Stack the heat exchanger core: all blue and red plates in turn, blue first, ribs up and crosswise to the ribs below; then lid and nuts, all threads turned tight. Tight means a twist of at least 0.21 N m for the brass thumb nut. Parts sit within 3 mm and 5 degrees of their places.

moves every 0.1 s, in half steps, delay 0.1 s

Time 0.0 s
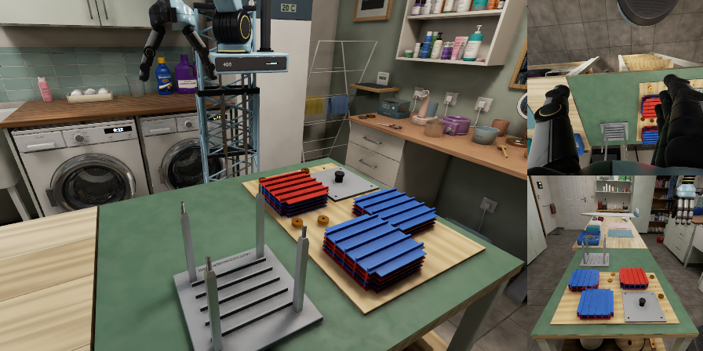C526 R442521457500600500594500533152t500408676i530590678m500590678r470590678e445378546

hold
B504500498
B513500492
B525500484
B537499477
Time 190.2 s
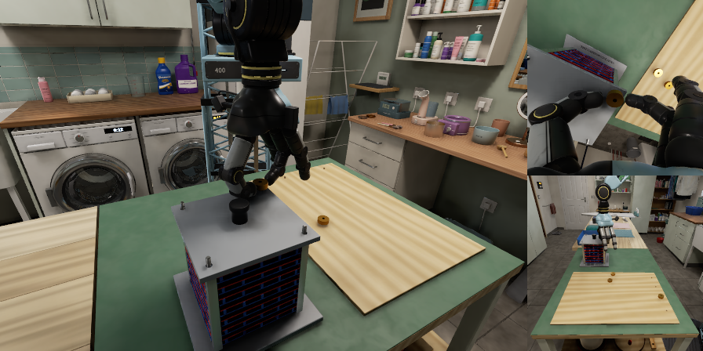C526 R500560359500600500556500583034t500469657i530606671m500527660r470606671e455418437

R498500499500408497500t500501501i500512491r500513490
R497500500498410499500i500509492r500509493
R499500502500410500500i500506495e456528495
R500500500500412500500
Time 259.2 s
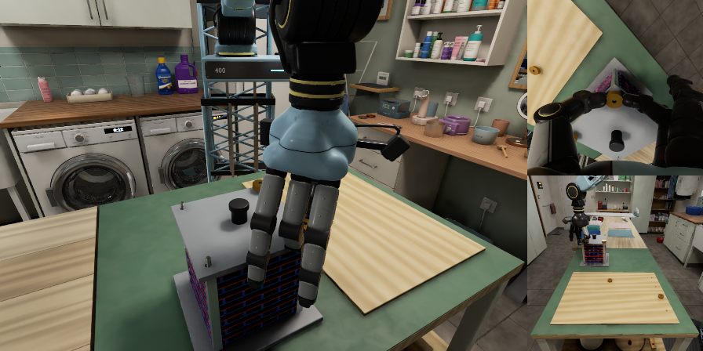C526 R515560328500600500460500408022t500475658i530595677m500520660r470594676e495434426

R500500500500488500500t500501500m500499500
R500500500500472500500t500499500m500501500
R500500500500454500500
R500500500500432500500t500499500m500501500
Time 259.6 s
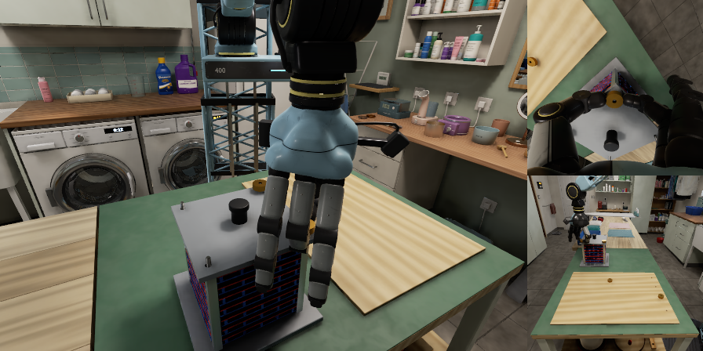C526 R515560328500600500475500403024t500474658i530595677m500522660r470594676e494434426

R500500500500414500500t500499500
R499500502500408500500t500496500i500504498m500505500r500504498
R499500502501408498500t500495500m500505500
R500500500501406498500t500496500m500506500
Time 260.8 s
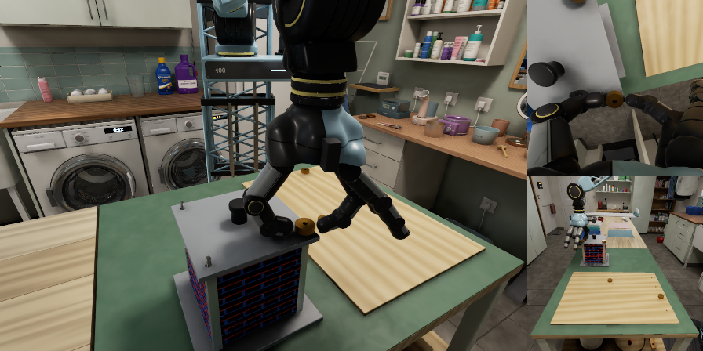C526 R515560328500600500598500521033t500470658i530622659m500527660r470622658e475438423

R499500502500412500500
R499500502500412500500e469518494
R502500501500410500500r500501499
R498500499498414499500
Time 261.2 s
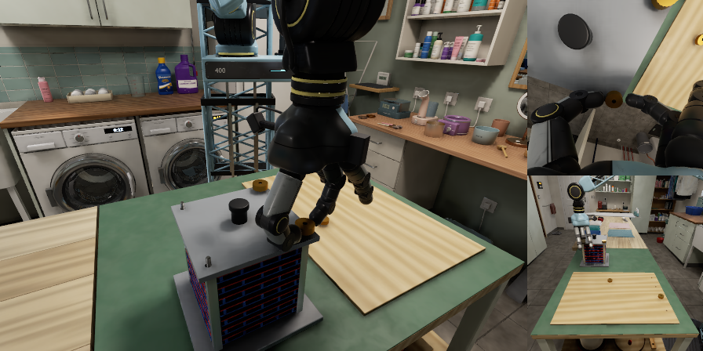C526 R515560329500600500569500572033t500470658i530625657m500527660r470624657e468441422

R500500500500442500500
R499500502500478500500
hold
hold
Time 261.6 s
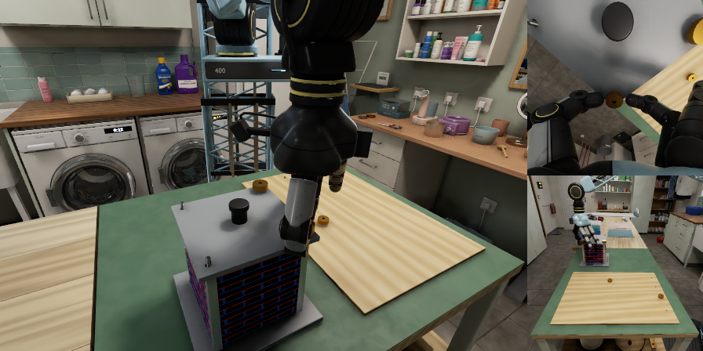C526 R515560329500600500532500595033t500470658i530625657m500527660r470624657e465443422

Rt500503500m500497500
Rt500505500m500495500
Rm500495500
Rt500504500m500495500
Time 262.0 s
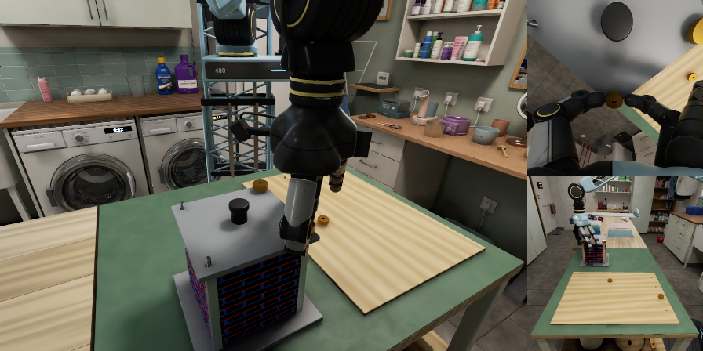C526 R515560329500600500533500594029t500472658i530625657m500525660r470624657e465443422

Rt500498500m500495500
Rt500499499m500499499
Rt500502498i500498502m500496497r500498502
Rt500505497i500494505m500493496r500495505
R500500500500510500500t500506498i500492507m500491496r500493506
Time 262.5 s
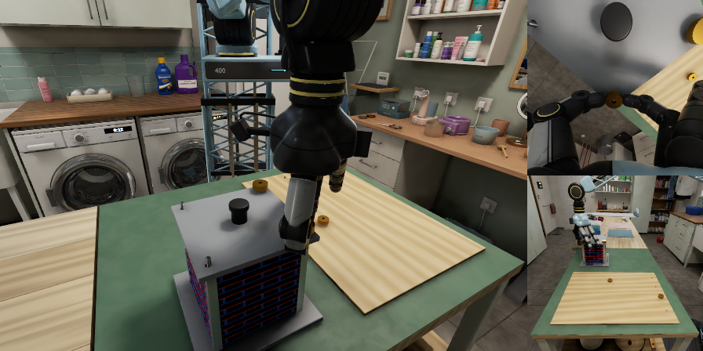C526 R515560329500600500533500594024t500474657i530624658m500521660r470624658e465443422

R500498500500540500500t500506498i500492506m500491496r500492506
R501498498500566500500i500492506r500492506
R501498498500580500500t500506498i500492506m500491496r500492506
R500498500500586500500i500492505r500492505
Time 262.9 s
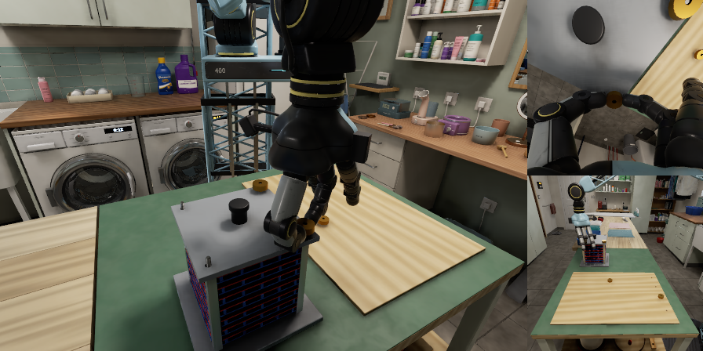C526 R515560329500600500557500582022t500475657i530615665m500520659r470615664e467442422

R500498500500588500500i500492505r500492505
R500498500502588501500i500494504r500492505e523492502
R500500500502590501500i500493504r500492505
R498500499500590500500i500495503r500492504
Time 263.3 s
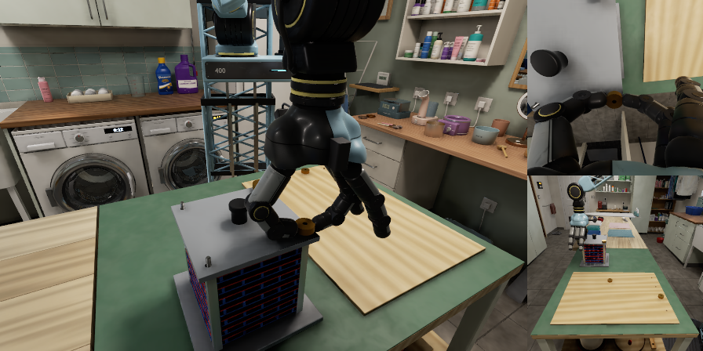C526 R515560328500600500598500521022t500475657i530605672m500520659r470604672e473439423

R498498499500590500500i500497501m500490496r500494503
R498498499500592500500i500498501r500495502
R498498499502592501500
R498498499502592501500i500497501r500497501
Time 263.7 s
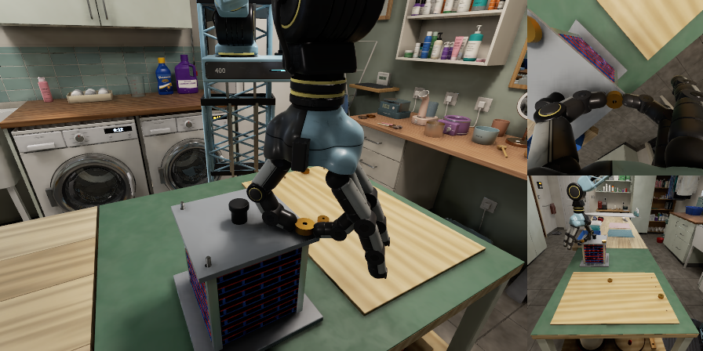C526 R515560328501600500589500454022t500475657i530600674m500520660r470597675e479436424

R498500499499592502500
R498500499499592502500
R497498500500592500500i500497501
R497500500500590500500
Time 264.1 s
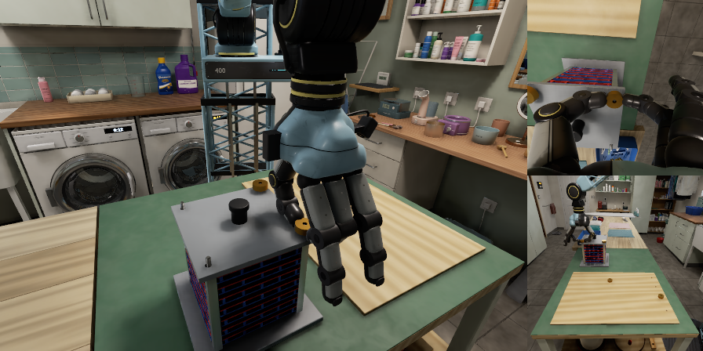C526 R515560328500600500538500407021t500475657i530597675m500520660r470595676e487435425

R497498500500590500500
R497498500502592501500
R499500502502578501500
R499498502500542500500
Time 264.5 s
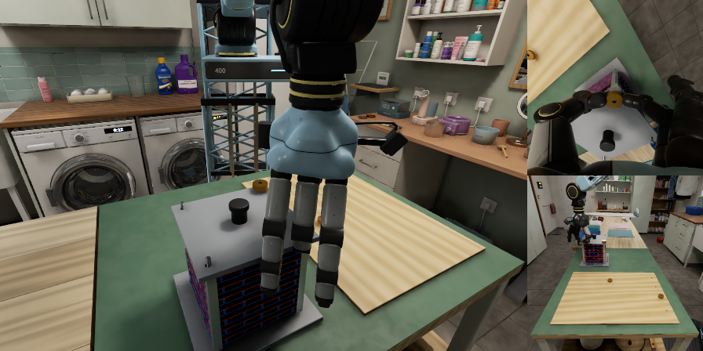C526 R515560328500600500470500404021t500475658i530595676m500520660r470595676e494434426

hold
hold
R499500502500494500500t500504498m500492496
R499500502500486500500t500502499m500496498
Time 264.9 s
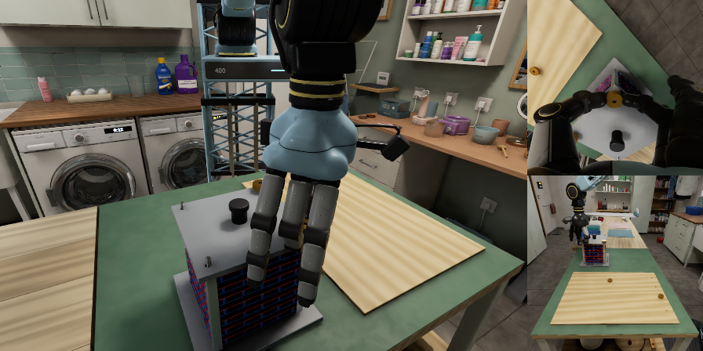C526 R515560328500600500460500408022t500475658i530595676m500520660r470595676e496434427

R499498502500470500500t500499500m500500501
R499500502500452500500m500501500
R500500500500432500500t500499500
R503500500500414500500t500499500m500501500
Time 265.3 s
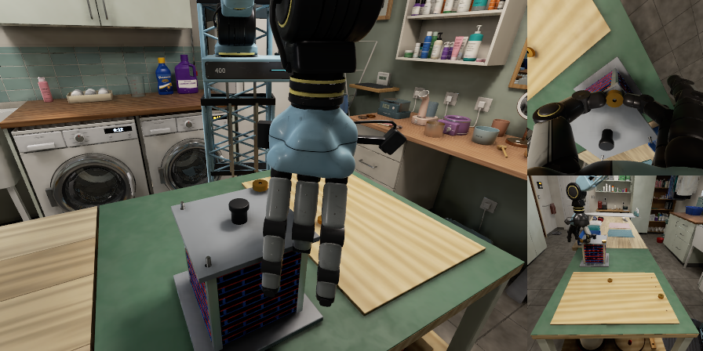C526 R515560328500600500487500401024t500474658i530595676m500522660r470595676e494434426

R503500500501408498500t500497500m500502500e458506493
R502500501501406498500t500495500m500504500
R497500500500406500500m500505500
R500500500498408499500t500499500i500507497r500507497
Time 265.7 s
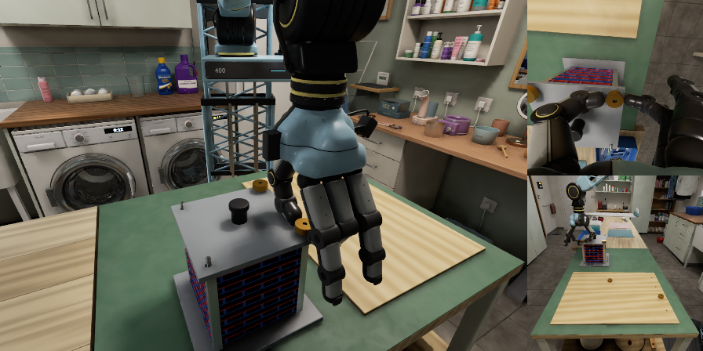C526 R515560328500600500554500416031t500471658i530595676m500525660r470595676e486435425

R502500501501408498500i500518490r500516491
R499500502500408500500i500520488r500517491
R500500500500410500500i500517488r500516490
R502500501500412500500i500512491r500513491
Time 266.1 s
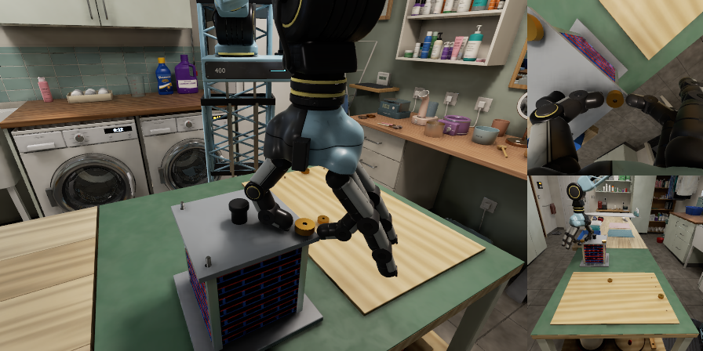C526 R515560328500600500596500470034t500470657i530613666m500527660r470611668e479436424

R500500500501412498500i500508494r500510492
R500500500501410498500i500505496r500507494
R499500502498410499500i500503498r500505496
R500500503498412499500
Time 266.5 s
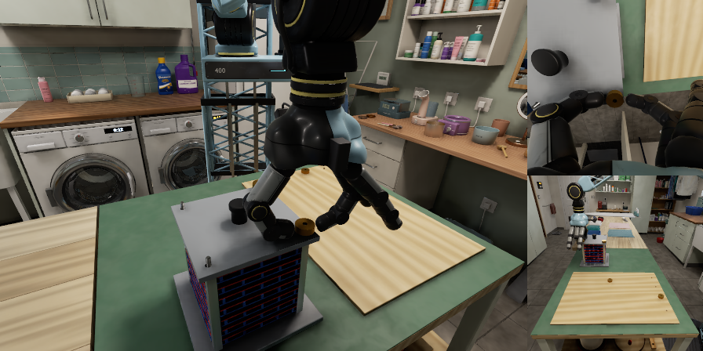C526 R515560328500600500593500537034t500470658i530623658m500527660r470622659e473439423

R499500502500412500500i500501499
R500500500500412500500
R498500499500414500500
R499500502500442500500e478516496
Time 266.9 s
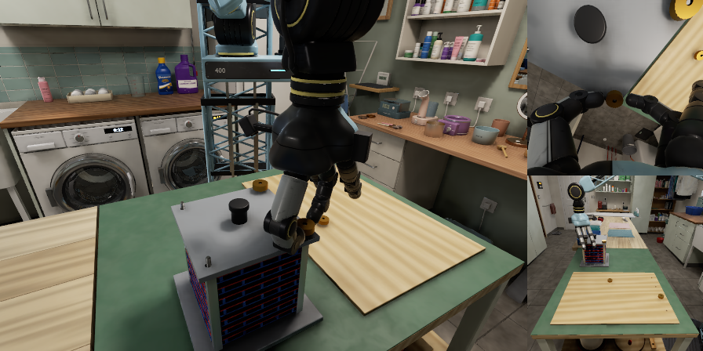C526 R515560328500600500556500583034t500470658i530624658m500527660r470625657e467442422

R500500500500478500500
hold
R502500501500500500500
hold
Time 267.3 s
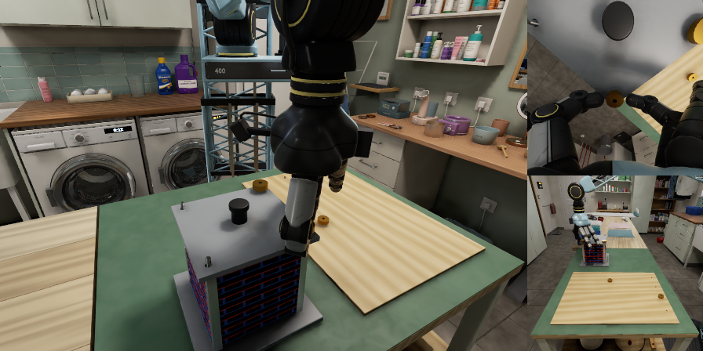C526 R515560328500600500532500595034t500470658i530624657m500527660r470625657e464444421

Rt500501500m500499500
Rt500504500m500495500
Rt500505500
Rm500495500
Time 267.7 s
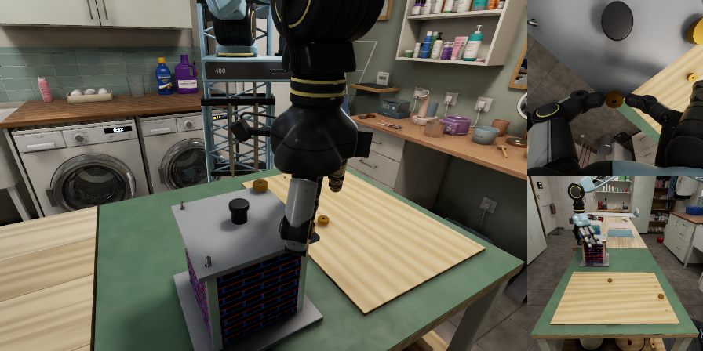C526 R515560329500600500532500595029t500472658i530624657m500525660r470625657e464444421

Rt500498500m500495500
Rm500495500
Rt500500499m500499499
Rt500503499i500496503m500496498r500498502
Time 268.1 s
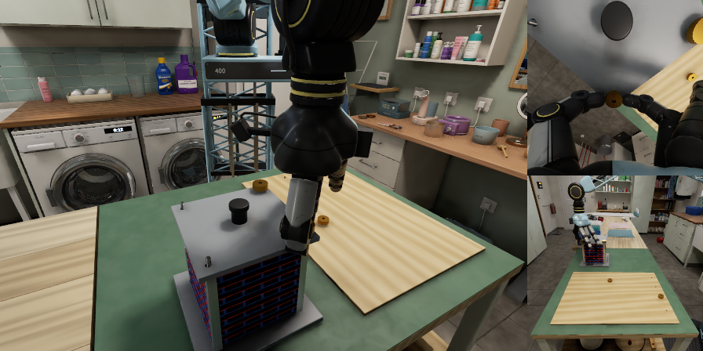C526 R515560329500600500532500595025t500472658i530624657m500520660r470625657e464444421

Rt500506498i500493506m500493496r500493506
Rt500506498i500492506m500491496r500491508
R500498500500502500500t500506498i500492506m500490496r500491507
R500498500500526500500i500492506r500492506
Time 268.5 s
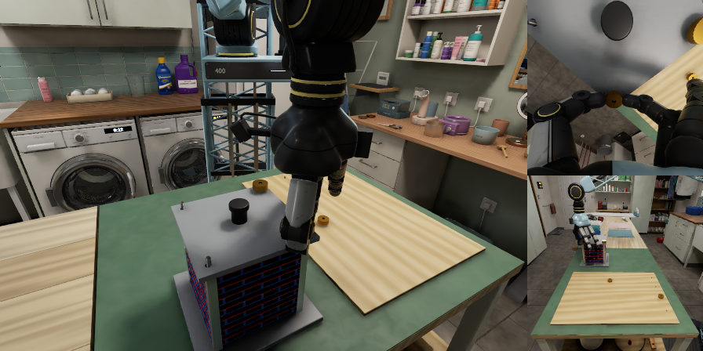C526 R515560329500600500532500595022t500474657i530617663m500520660r470618663e464444421

R500498500500556500500t500506498i500492505r500493505
R501498498500576500500i500492505
R500500500500584500500i500492505
R500500500500586500500i500492505r500501499
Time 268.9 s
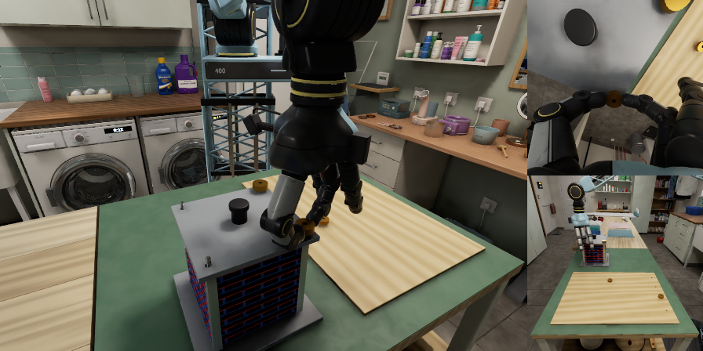C526 R515560328500600500570500572022t500475657i530607669m500520660r470607671e468442422

R500498500500588500500i500492505
R500498500502588501500i500491504
R500500500502590501500
R500500500500590500500
